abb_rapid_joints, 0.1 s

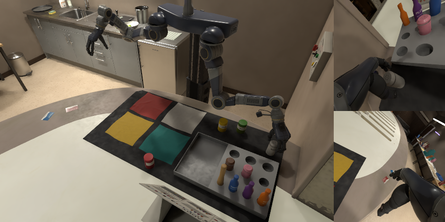R joints 81 77 -44 102 76 -100 8, 419 -421 390, 0 0 -100, 100 0 0, 96, tips 15 -12 123, 21 106 124, 4 106 125, -13 107 122, -28 104 102. L joints 80 28 23 79 16 -80 -47, 121 693 72, 0 0 -100, -57 -82 0, 68, tips 15 -5 125, 24 -88 126, 6 -88 126, -10 -40 66, -22 -39 60. Torso joints 791. Base. Camera 1011 797 989, -51 -53 -67, -69 72 -4
T_ROB_R: MoveAbsJ [81.5,77.2,-44.2,101.8,76.4,-100.3,8.4], vmax, fine, tool0;
T_ROB_R: g_MoveTo 96.0;
T_ROB_R: Set_thumb [14.9,-12.0,123.1];
T_ROB_R: Set_index [21.1,105.7,124.2];
T_ROB_R: Set_middle [3.9,106.3,125.3];
T_ROB_R: Set_ring [-12.5,106.7,121.6];
T_ROB_R: Set_little [-28.1,104.4,102.2];
T_ROB_L: MoveAbsJ [79.9,28.2,22.6,78.7,16.1,-79.5,-46.7], vmax, fine, tool0;
T_ROB_L: g_MoveTo 67.8;
T_ROB_L: Set_thumb [15.1,-5.3,124.5];
T_ROB_L: Set_index [24.1,-88.0,125.6];
T_ROB_L: Set_middle [6.3,-88.1,125.5];
T_ROB_L: Set_ring [-10.2,-40.2,66.2];
T_ROB_L: Set_little [-21.7,-38.6,59.5];
Set_torso [791.0];
Set_base [0.0,0.0,0.0];

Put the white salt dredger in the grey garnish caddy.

T_ROB_L: g_MoveTo 60.9;
T_ROB_L: Set_thumb [15.0,-9.1,124.5];
T_ROB_L: Set_index [24.1,-84.2,125.6];
T_ROB_L: Set_middle [6.3,-83.3,125.5];
T_ROB_L: Set_ring [-10.3,-40.1,66.0];
T_ROB_L: Set_little [-21.4,-38.6,59.6];
Set_base [-0.2,0.0,0.0];
